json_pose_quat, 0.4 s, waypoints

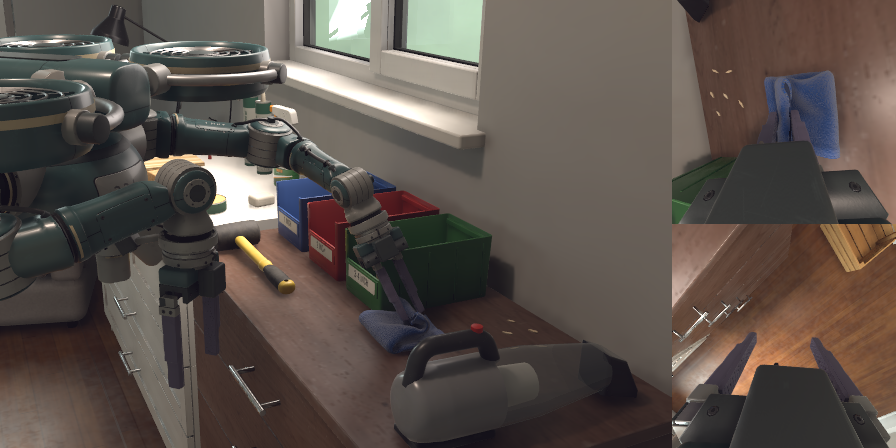R 349 -190 963, 0 0 -100, 0 -100 0, 80. L 526 221 885, 49 -6 -87, -72 -59 -36, 20. Camera 810 -965 1445, -32 89 -32, 94 34 1
{"right": {"position": [0.349, -0.190, 0.963], "rotation": [0.000, -1.000, 0.000, 0.000], "gripper": 0.080}, "left": {"position": [0.526, 0.221, 0.885], "rotation": [0.087, -0.860, 0.443, -0.240], "gripper": 0.020}}

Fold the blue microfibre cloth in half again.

{"right": {"position": [0.349, -0.190, 0.964]}, "left": {"position": [0.559, 0.241, 0.892]}}
